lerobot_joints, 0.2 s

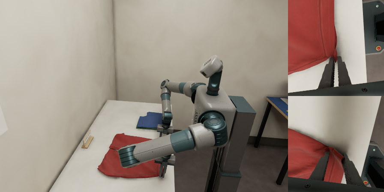R joints 67 59 -122 142 -145 72 7, 300 -280 822, 7 1 -100, -100 0 -7, 38. L joints 75 14 -128 135 -134 77 43, 301 64 823, 7 0 -100, -100 0 -7, 10. Torso joints 809. Base. Camera 347 1053 1869, 8 -90 -42, -99 -10 3
{"right_j1.pos": 66.8, "right_j2.pos": 59.0, "right_j3.pos": -121.9, "right_j4.pos": 141.9, "right_j5.pos": -144.9, "right_j6.pos": 71.6, "right_j7.pos": 6.8, "right_grip.pos": 30, "left_j1.pos": 75.1, "left_j2.pos": 13.9, "left_j3.pos": -127.8, "left_j4.pos": 134.8, "left_j5.pos": -134.3, "left_j6.pos": 76.9, "left_j7.pos": 42.8, "left_grip.pos": 8, "t1.pos": 808.6, "forward.pos": 0.0, "left.pos": 0.0, "turn_left.pos": 0.0}

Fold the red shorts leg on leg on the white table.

{"right_j1.pos": 68.5, "right_j2.pos": 58.9, "right_j3.pos": -121.7, "right_j4.pos": 141.4, "right_j5.pos": -140.1, "right_j6.pos": 70.9, "right_j7.pos": 4.9, "right_grip.pos": 39, "left_j1.pos": 75.1, "left_j2.pos": 13.9, "left_j3.pos": -127.8, "left_j4.pos": 134.7, "left_j5.pos": -134.2, "left_j6.pos": 76.7, "left_j7.pos": 42.7, "left_grip.pos": 5, "t1.pos": 808.6, "forward.pos": 0.0, "left.pos": 0.0, "turn_left.pos": 0.0}
